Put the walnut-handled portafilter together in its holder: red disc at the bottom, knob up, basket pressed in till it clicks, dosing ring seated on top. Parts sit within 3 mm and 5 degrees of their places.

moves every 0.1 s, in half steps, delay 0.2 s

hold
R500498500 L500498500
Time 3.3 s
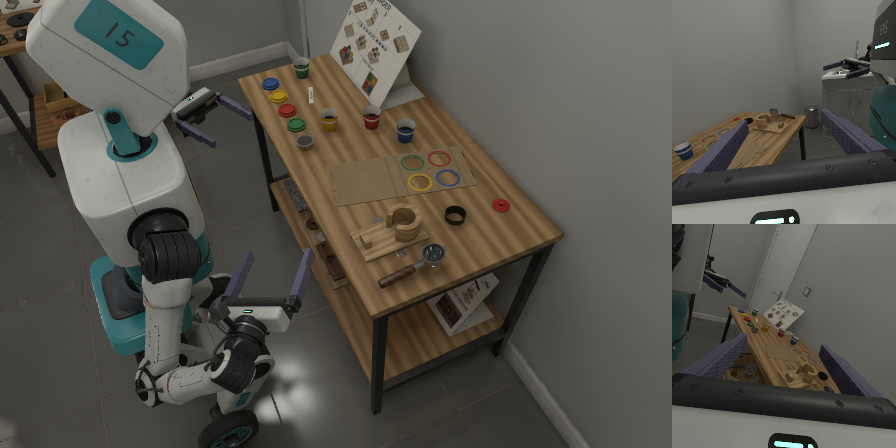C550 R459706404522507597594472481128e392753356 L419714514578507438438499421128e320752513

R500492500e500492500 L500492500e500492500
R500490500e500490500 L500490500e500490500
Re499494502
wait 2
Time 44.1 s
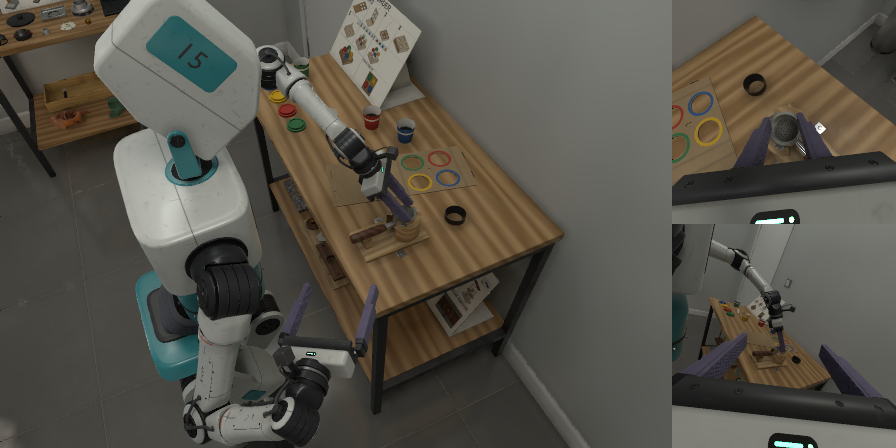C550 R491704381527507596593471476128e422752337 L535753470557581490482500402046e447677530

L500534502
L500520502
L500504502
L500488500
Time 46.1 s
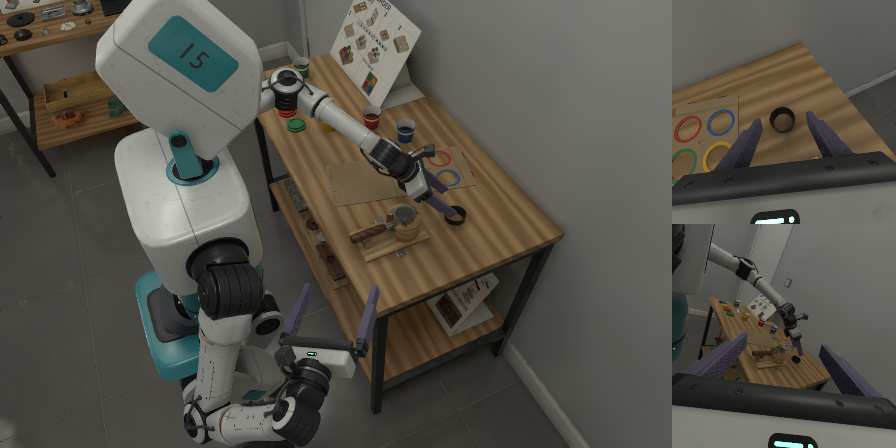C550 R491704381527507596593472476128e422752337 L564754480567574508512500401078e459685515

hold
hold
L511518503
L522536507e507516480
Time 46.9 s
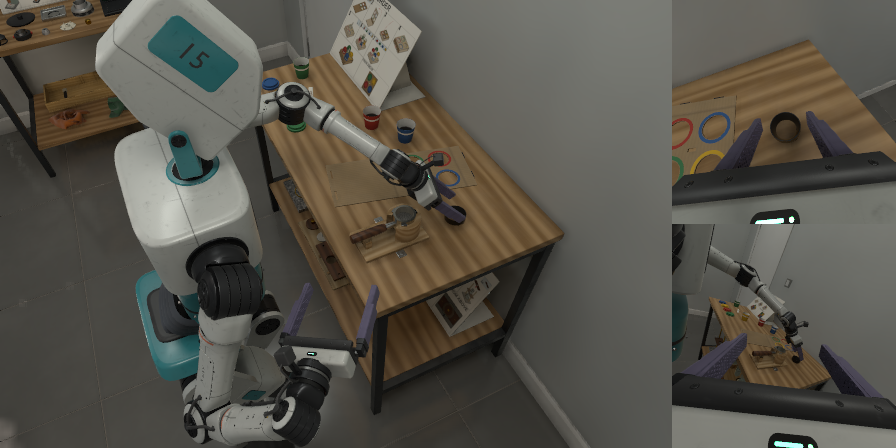C550 R491704381527507596593472476128e422752337 L571764482567573510514500401078e461690509

L502518501
L500506500
hold
hold
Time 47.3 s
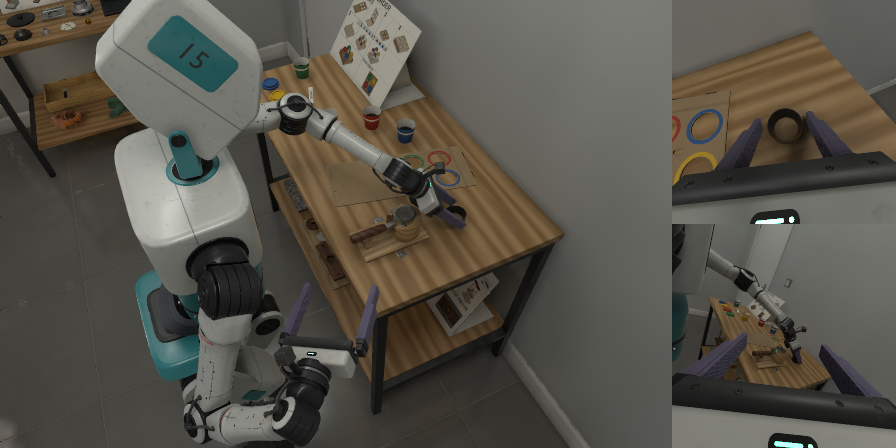C550 R491704381527507596593472476128e422752337 L572770482568573510514500401078e462695505

L500500500500500500460
L500500500500500500460
L500500500500500500460
hold
L500500500500500500460
L500500500500500500490
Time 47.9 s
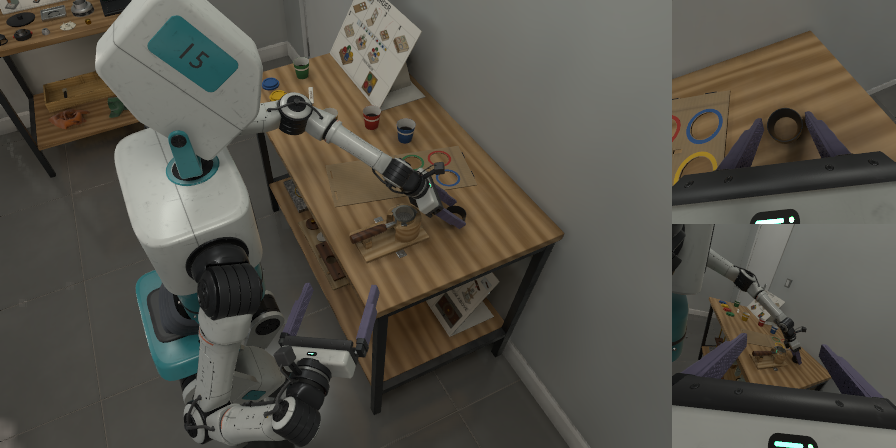C550 R491704381527507596593472476128e422752337 L572770482568573510514500401074e462695505

L500496500500500500490
L500482500500500500490
L498462499500502498500
L484434494499508496500
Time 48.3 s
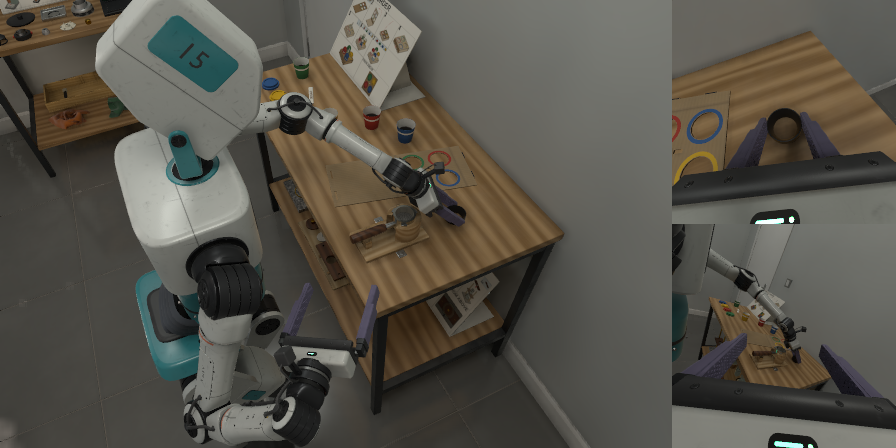C550 R491704381527507596593472476128e422752337 L572769482568573510514500401058e462695505

L466414490501512496500
L450408484500516494500
L437414479499518494500e459444566
L424434476499518494500e452450564
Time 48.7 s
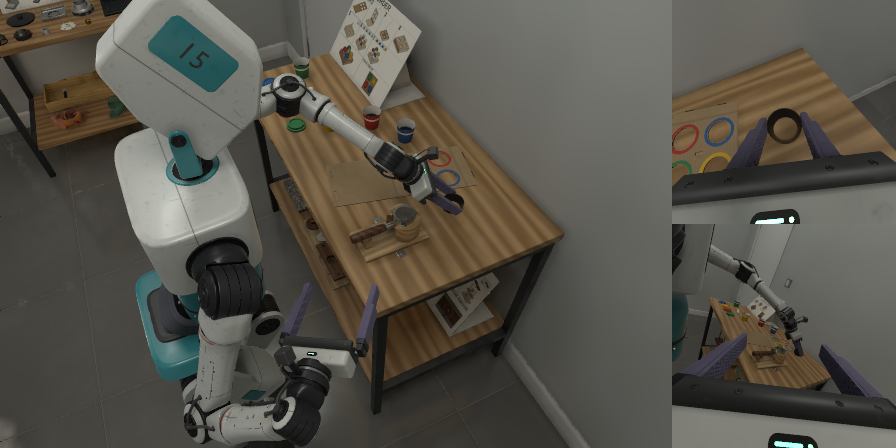C550 R491704381527507596593472476128e422752337 L567754481571570506508500400058e459687514

L413458473500518494500
L406488472500518494500
L410510471499516494500
L430522477499512494500e469518531
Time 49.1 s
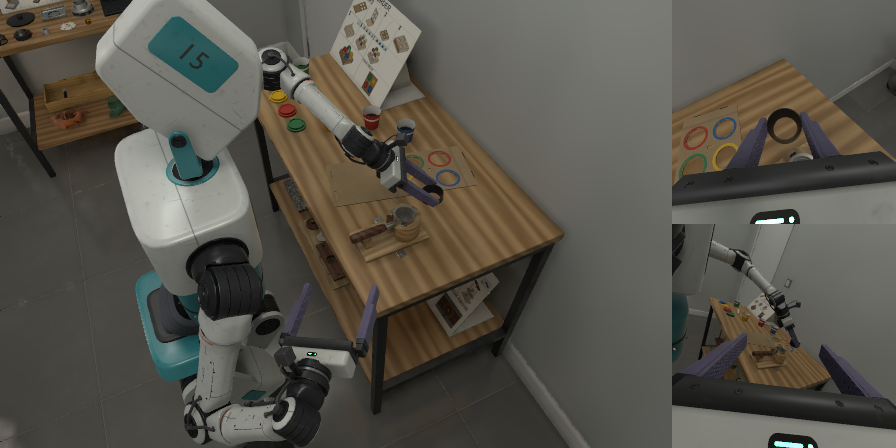C550 R491704381527507596593472476128e422752337 L549741475575566495494500400058e449677528

L455522487499508496500
L480514493500506500500
L493506498
hold
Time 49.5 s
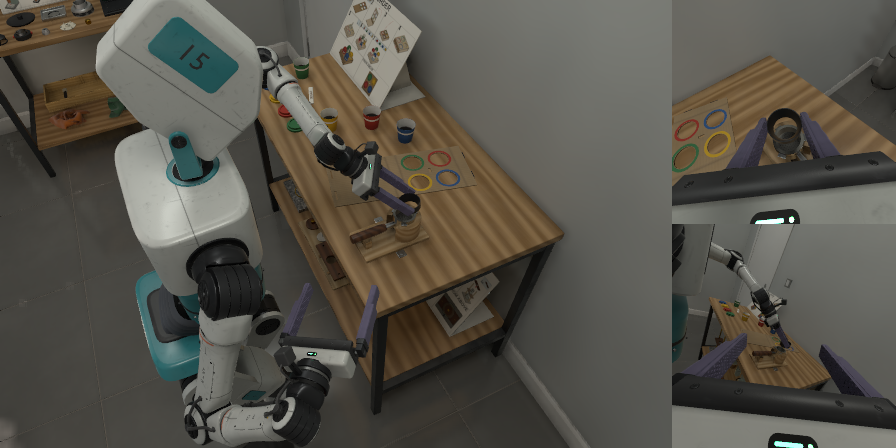C550 R491704381527507596593472476128e423752337 L536745471577563489486500401058e441680536

hold
L496506501
L494514501
L492516500
L492514500
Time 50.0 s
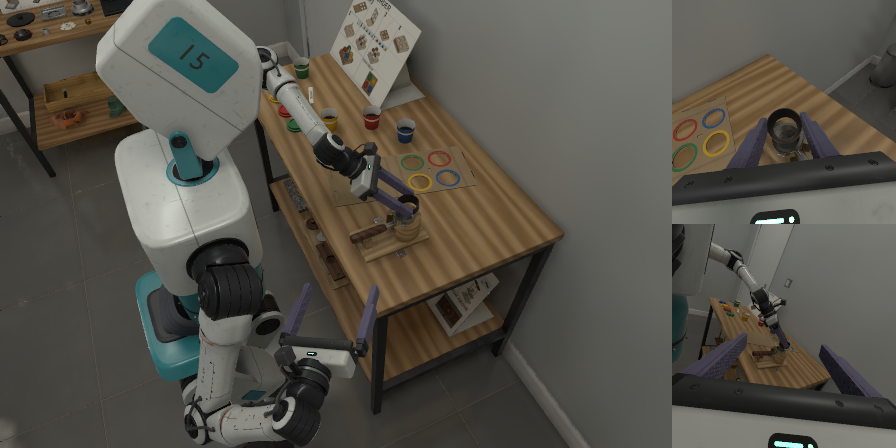C550 R491704381527507596593472476128e422752337 L536745471576564488485500401058e441681536

L494514501
L498512500
L498508500
L496508501501500504500
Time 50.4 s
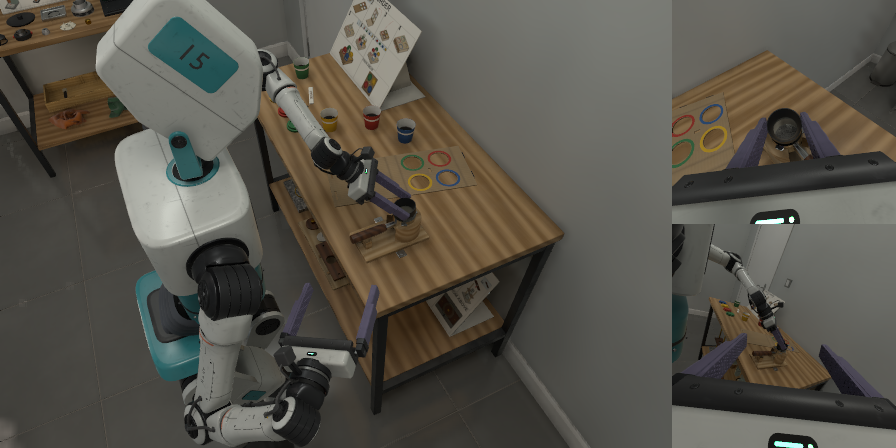C550 R491704381527507596593472476128e422752337 L534749471576564488485500401058e440684537

L500512500502500516500
L504514499504500524500
L504508499503500518500
hold
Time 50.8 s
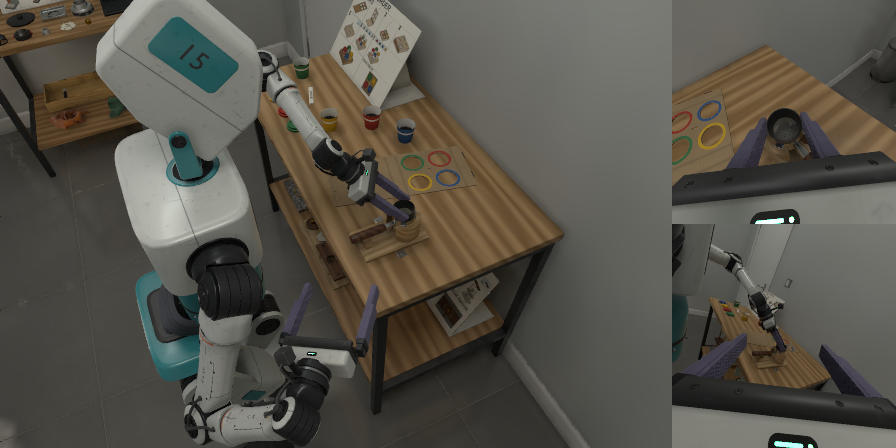C550 R491704381527507596593472476128e422752337 L534751471573567489485500401058e441683536

L500502500
hold
L500502500500500500522
hold
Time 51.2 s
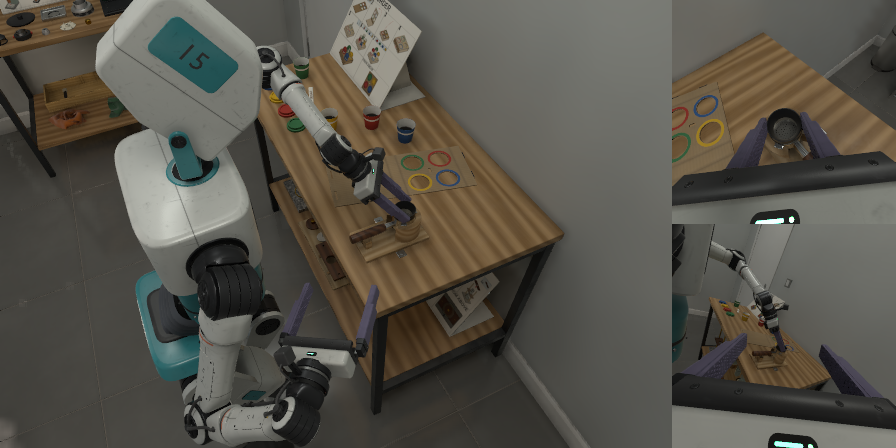C550 R491704381527507596593472476128e422752337 L534752471568573490485500401058e443679533

hold
hold
hold
hold
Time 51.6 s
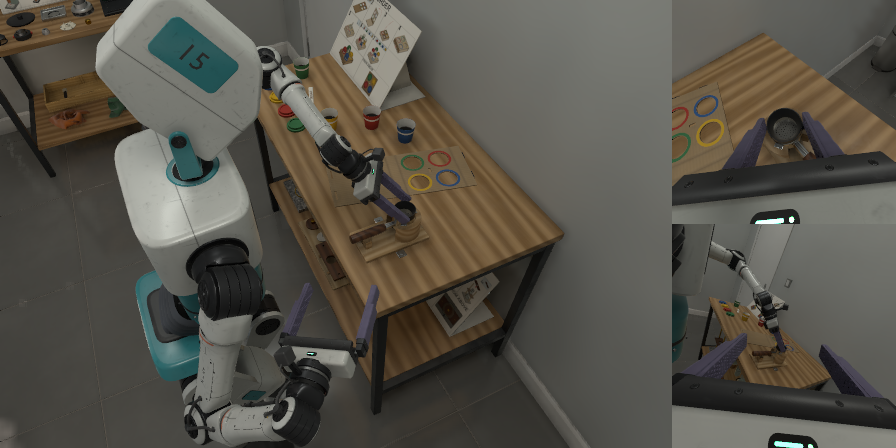C550 R491704381527507596593472476128e422752337 L534752471568573490485500401064e443679533

L500496500
L500486500e503482495
L500472500e500476498
L494452500e491468504
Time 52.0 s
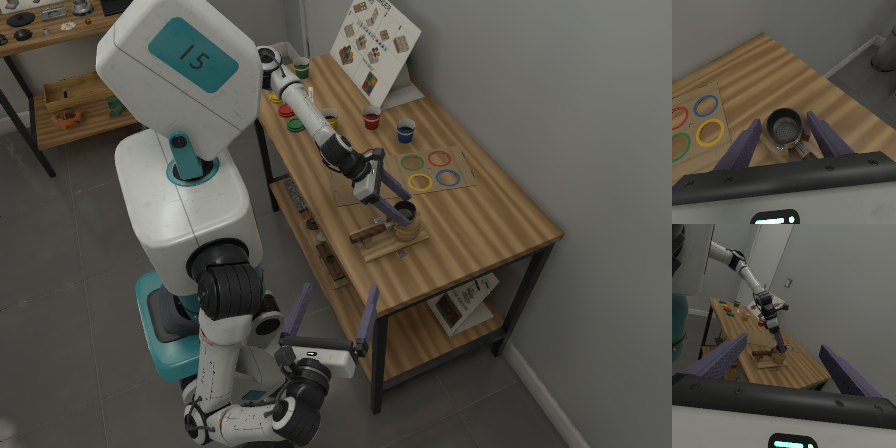C550 R491704381527507596593472476128e422752337 L534752471568573490485500401080e443679533

L485434504e482456509
L474422505
L464418505
L462422506
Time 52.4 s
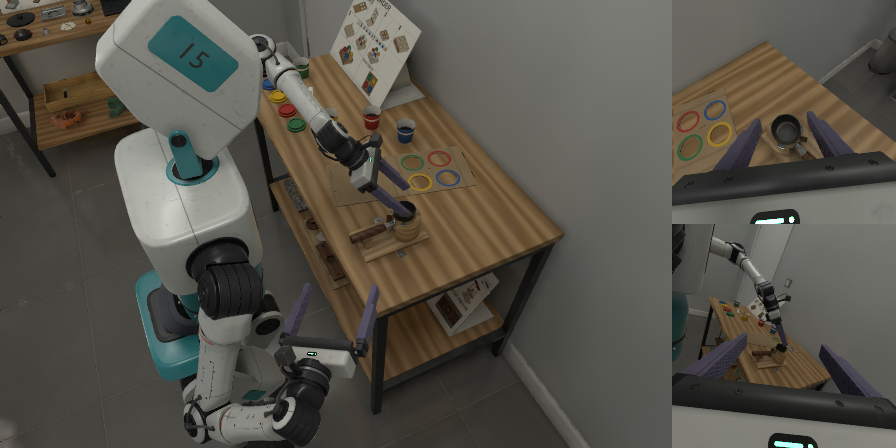C550 R491705381527507596593472476128e422752337 L532739471568573490485500401080e441672534

L465428507
L474448505e474464505
L484468502e484476502
L494486501
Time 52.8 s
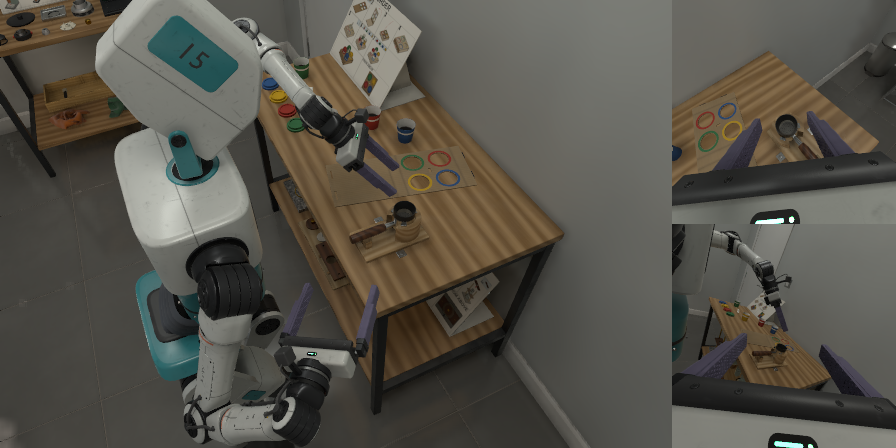C550 R491704381527507596593472476128e422752337 L524723472568573489485500401080e433662538

hold
L500500500
hold
L500500500
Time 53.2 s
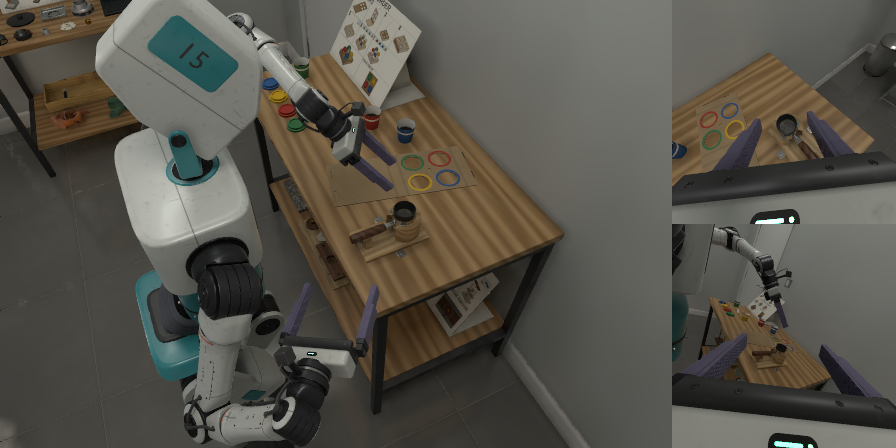C550 R491704381527507596593472476128e422752337 L522720473568573490485500401080e431659538

hold
hold
hold
hold
